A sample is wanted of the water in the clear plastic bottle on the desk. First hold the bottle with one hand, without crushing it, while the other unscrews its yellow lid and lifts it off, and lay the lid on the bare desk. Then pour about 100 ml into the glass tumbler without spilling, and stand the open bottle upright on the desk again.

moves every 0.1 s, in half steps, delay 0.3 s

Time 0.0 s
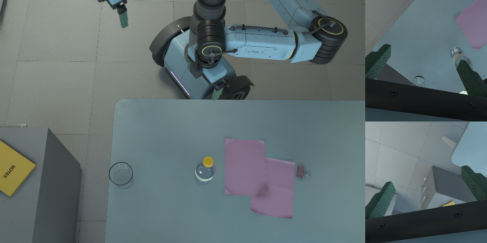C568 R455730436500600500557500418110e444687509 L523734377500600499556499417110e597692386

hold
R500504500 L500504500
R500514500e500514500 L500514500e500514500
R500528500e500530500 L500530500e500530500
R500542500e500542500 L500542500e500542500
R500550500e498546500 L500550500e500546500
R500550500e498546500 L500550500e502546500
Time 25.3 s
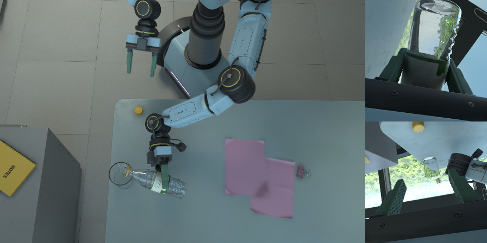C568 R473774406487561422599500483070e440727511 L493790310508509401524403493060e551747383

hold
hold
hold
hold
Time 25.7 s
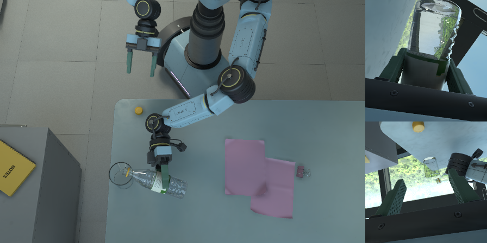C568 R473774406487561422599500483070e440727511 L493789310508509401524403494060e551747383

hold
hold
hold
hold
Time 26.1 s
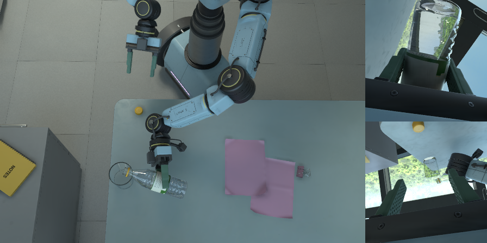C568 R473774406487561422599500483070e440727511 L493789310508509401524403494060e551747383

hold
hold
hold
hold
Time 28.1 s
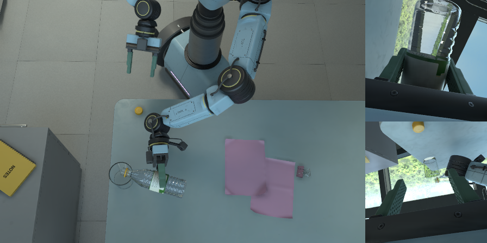C568 R473775406487561422599500483070e441727511 L493785309509503400505400498060e551747383

hold
hold
L500498502
L500496500498500498500
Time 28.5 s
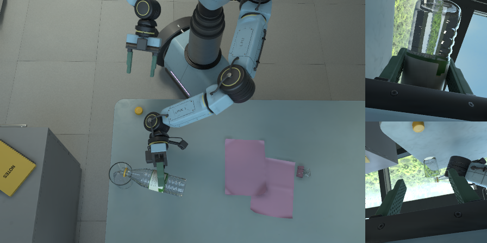C568 R473774406487561422599500483070e441727511 L493783309509500400498400500060e550746383

L500496500
hold
hold
L500498500
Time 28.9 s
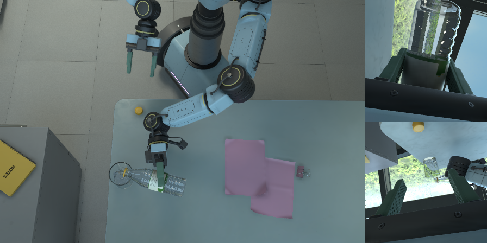C568 R473774406487561422599500483070e441727511 L493782309509500400497400500060e550746383

hold
L500496500500500498500
hold
hold
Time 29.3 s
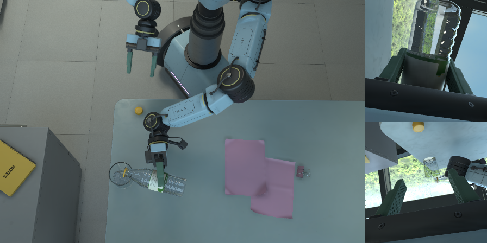C568 R473774406487561422599500483070e441727511 L492782309509499400497400501060e550746383

hold
L500498500
hold
L500496500500500498500
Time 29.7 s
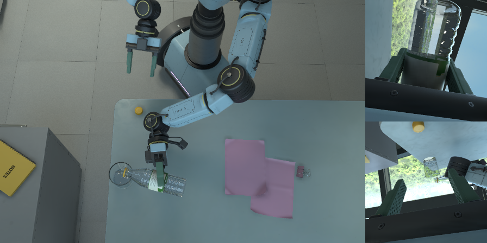C568 R473774406487561422599500483070e441727511 L492782309509499400496400500060e550745383

hold
hold
L500498500498500500500
hold
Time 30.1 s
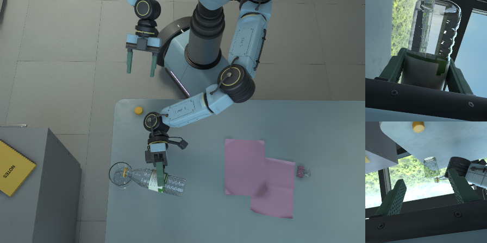C568 R473774406487561422599500483070e441727511 L492781309509499400495400500060e550745383

hold
L500502502502500502500
L502508502501500506500
L502514500503500512500
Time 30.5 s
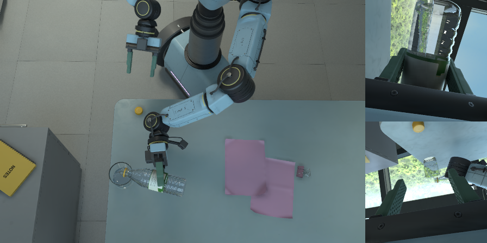C568 R473774406487561422599500483070e441727511 L492781309509499400495400501060e550745383

L502518498504500518500
L500520500506500523500
L500520500506500525500
L498520500506500523500
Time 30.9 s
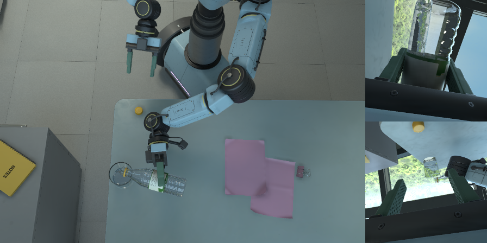C568 R473774406487561422599500483070e441727511 L493783309509500400500400500060e551746383

L498518502506500521500
L498510502505500514500
L500506500501500508500
L500502500500500504500
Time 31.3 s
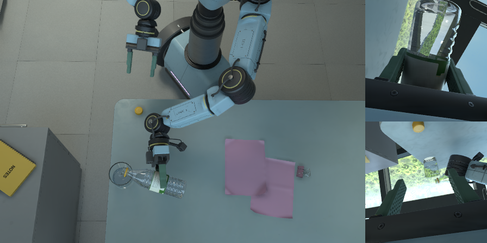C568 R473774406487561422599500483070e441727511 L493788309508507401517402495060e551748383

hold
hold
hold
hold
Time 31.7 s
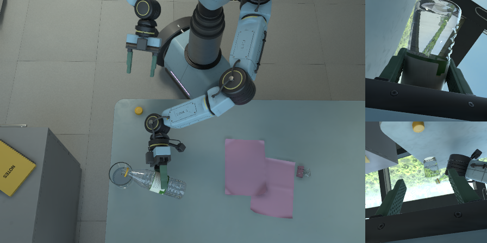C568 R473774406487561422599500483070e441727511 L492789309508509401525403493060e552749383

hold
hold
hold
hold
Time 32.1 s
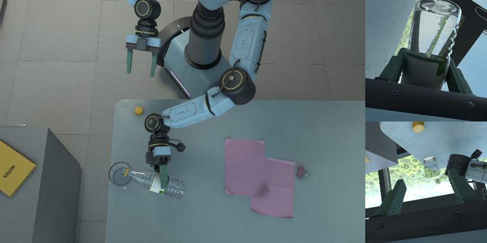C568 R473774406487561422599500483070e441727511 L492789309508509401525403493060e552749383

hold
hold
hold
hold
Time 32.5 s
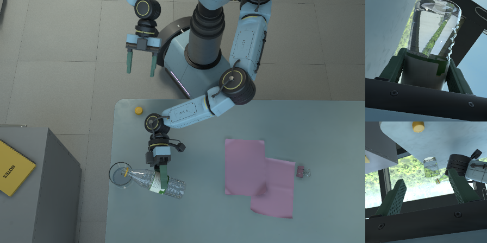C568 R473774406487561422599500483070e441727511 L492789309508509401525403493060e552749383

hold
hold
hold
hold
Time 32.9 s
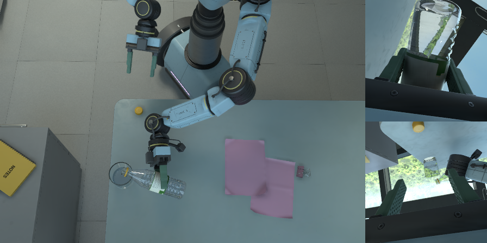C568 R473774406487561422599500483070e441727511 L492789309508509401525403493060e552749383

hold
hold
hold
hold
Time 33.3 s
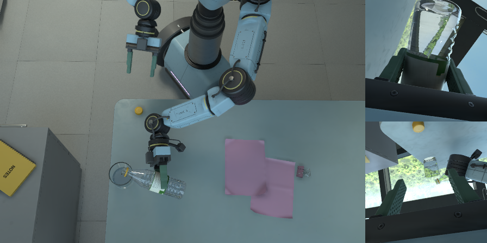C568 R473774406487561422599500483070e441727511 L492789309508509401525403493060e552749383

hold
hold
hold
hold
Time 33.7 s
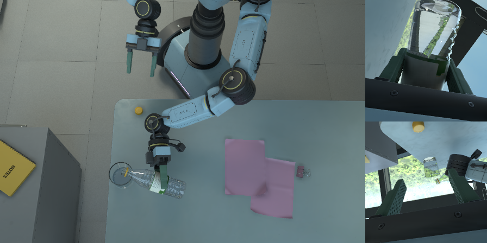C568 R473774406487561422599500483070e441727511 L492789309508509401525403493060e552749383

hold
hold
hold
hold
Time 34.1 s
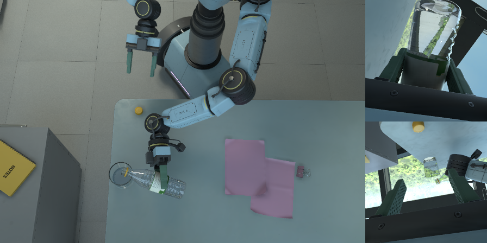C568 R473774406487561422599500483070e441727511 L492789309508509401525403493060e552749383

hold
hold
hold
hold
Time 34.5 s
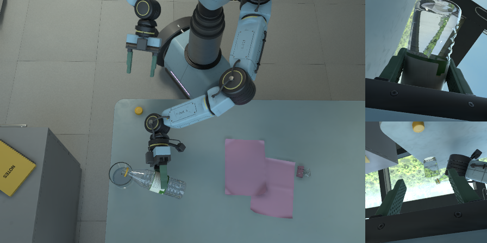C568 R473774406487561422599500483070e441727511 L492789309508509401525403493060e552749383

hold
hold
hold
hold
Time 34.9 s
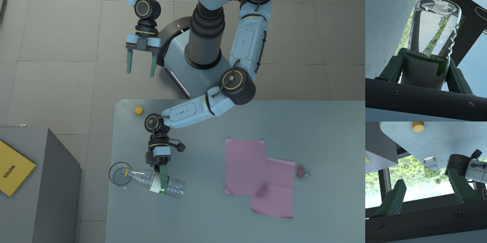C568 R473774406487561422599500483070e441727511 L492789309508509401525403493060e552749383

hold
hold
hold
hold
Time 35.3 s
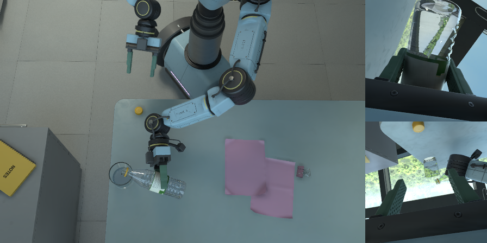C568 R473774406487561422599500483070e441727511 L492789309508509401525403493060e552749383

hold
hold
hold
hold
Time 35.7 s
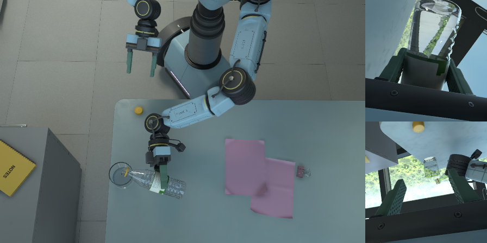C568 R473774406487561422599500483070e441727511 L492789309508509401525403493060e552749383

hold
hold
hold
hold
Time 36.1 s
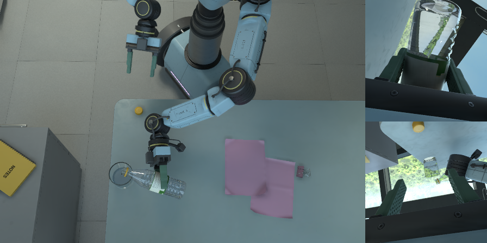C568 R473774406487561422599500483070e441727511 L492789309508509401525403493060e552749383

hold
hold
hold
hold
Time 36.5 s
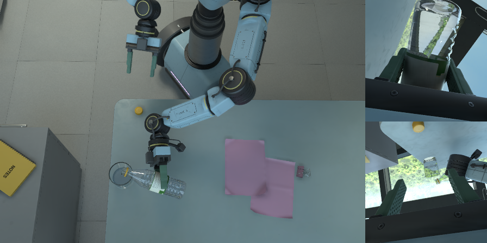C568 R473774406487561422599500483070e441727511 L492789309508509401525403493060e552749383

L500500500
L500502500502500504500
L498504500503500510500
L498502500502498516500
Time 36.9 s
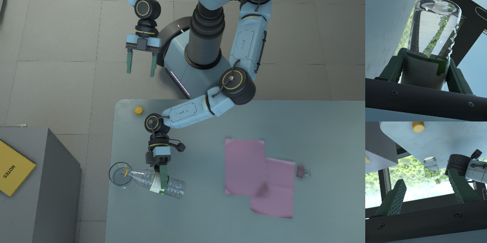C568 R473774406487561422599500483070e441727511 L492789309508509401525403493060e552749383

L498500502504498522500
L498496502507500529500
L498492500509500533500e518488496
L498490500509500535500e520486496
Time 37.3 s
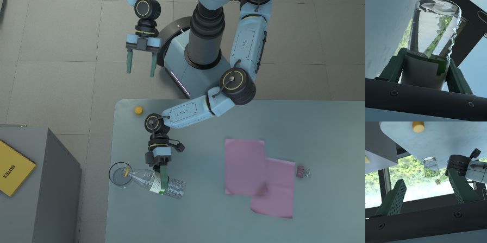C568 R473774406487561422599500483070e441727511 L492790309507511401532406491060e552750383

L498490502509500535500
L500494502509500535500
L502496502509500535500
L500498502509500535500
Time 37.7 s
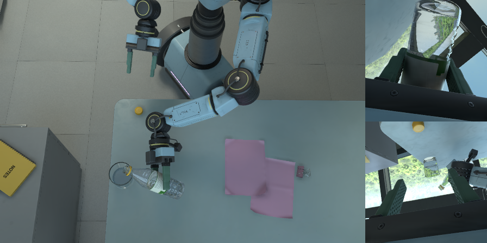C568 R473774406487561422599500483070e441727511 L492789309504519402553417486060e556748382

L500498502507500535500
L500500502507500535500
L502502502509500535500
L502502502509500535500
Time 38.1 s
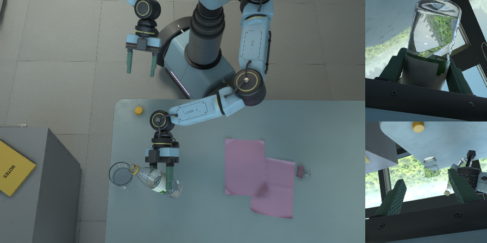C568 R473774406487561422599500483070e441727511 L492788310498526404573435480060e561748381

L500500504509500535500
L500500504509500535500
L500500502509500535500
L502502502507500533500e522498500
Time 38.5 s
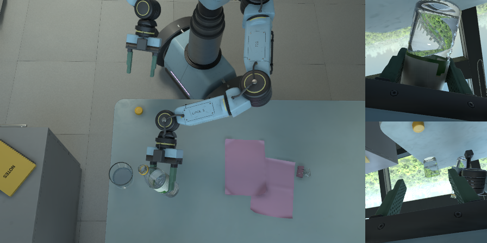C568 R473774406487561422599500483070e441727511 L492789310490531406588458477060e567749380

L500506502507500529500
L500514502506500525500
L500520502504500518500
L500524502503500510500
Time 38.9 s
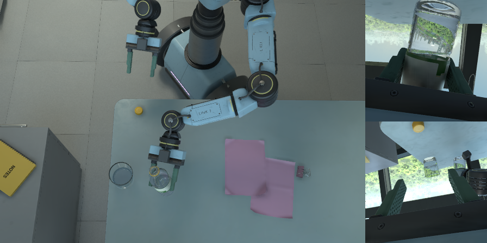C568 R473774406487561422599500483070e441727511 L492789311481534408595484475060e572749380

L500522500
L500518500500500502500
L500510500
hold
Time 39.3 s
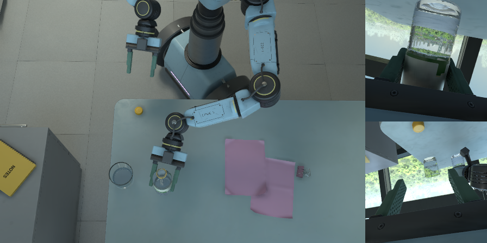C568 R473774406487561422599500483070e441727511 L492793311476534409597499474060e574751381

hold
hold
hold
hold
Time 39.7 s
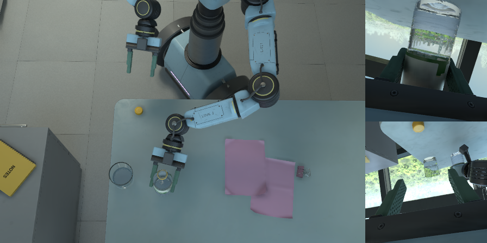C568 R473774406487561422599500483070e441727511 L492795311476534409597500474060e573752381

hold
hold
hold
hold
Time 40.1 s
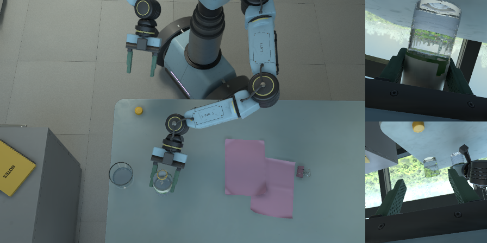C568 R473774406487561422599500483070e441727511 L492795311476534409597500474060e573752381

hold
L500504502500500500540
L500502502502500500540
L500500500502500500540
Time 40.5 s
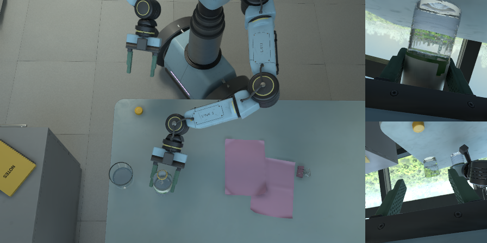C568 R473774406487561422599500483070e441727511 L492795311476534409597500474060e573752381

L500498500500500500500
L501500506
L504500516
L509496529
